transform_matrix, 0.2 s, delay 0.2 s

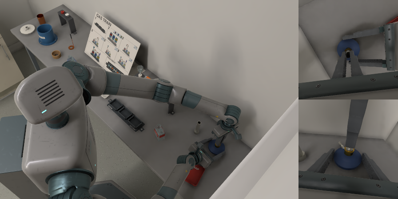R 732 135 866, 81 42 -42, 46 -89 0, 89. L 737 137 919, 0 0 -100, -92 -38 0, 12. Base. Camera 251 -471 2207, 10 58 -81, 99 -16 1
right matrix: 0.371 0.460 0.807 0.732 0.194 -0.888 0.417 0.135 0.908 0.002 -0.418 0.866; gripper: 0.089
left matrix: 0.383 -0.924 0.000 0.737 -0.924 -0.383 0.001 0.137 -0.002 0.000 -1.000 0.919; gripper: 0.012
base: 0.000 0.000 0.000

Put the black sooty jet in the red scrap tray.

right matrix: 0.378 0.460 0.803 0.728 0.198 -0.888 0.415 0.133 0.904 0.002 -0.427 0.870; gripper: 0.110
left matrix: 0.143 -0.989 0.043 0.733 -0.990 -0.143 -0.007 0.134 0.013 -0.041 -0.999 0.951; gripper: 0.000
